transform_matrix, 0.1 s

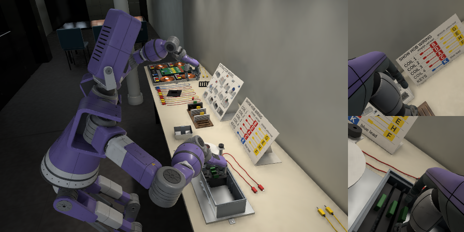R 519 -161 80, 1 2 -100, 100 -4 0, 27, tips 15 19 124, 15 77 125, 7 43 73, -10 40 65. L 539 320 365, 0 -1 -100, -99 15 0, 22, tips 15 -22 125, 15 -73 126, 6 -43 74, -10 -40 66. Base. Camera 212 -970 883, 14 86 -49, 98 -19 -6
right matrix: 0.036 0.999 0.005 0.519 0.999 -0.036 0.016 -0.161 0.016 0.005 -1.000 0.080; gripper: 0.027; thumb: 0.015 0.019 0.124; index: 0.015 0.077 0.125; middle: 0.007 0.043 0.073; ring: -0.010 0.040 0.065
left matrix: -0.146 -0.989 -0.001 0.539 -0.989 0.146 -0.005 0.320 0.005 0.000 -1.000 0.365; gripper: 0.022; thumb: 0.015 -0.022 0.125; index: 0.015 -0.073 0.126; middle: 0.006 -0.043 0.074; ring: -0.010 -0.040 0.066
base: 0.000 0.000 0.000

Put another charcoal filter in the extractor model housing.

right matrix: 0.071 0.997 0.002 0.526 0.997 -0.071 0.014 -0.152 0.014 0.001 -1.000 0.109; gripper: 0.024; thumb: 0.015 0.019 0.125; index: 0.015 0.075 0.125; middle: 0.007 0.044 0.074; ring: -0.010 0.040 0.066
left matrix: -0.146 -0.989 -0.001 0.540 -0.989 0.146 -0.005 0.320 0.005 0.000 -1.000 0.365; gripper: 0.021; ring: -0.010 -0.040 0.065
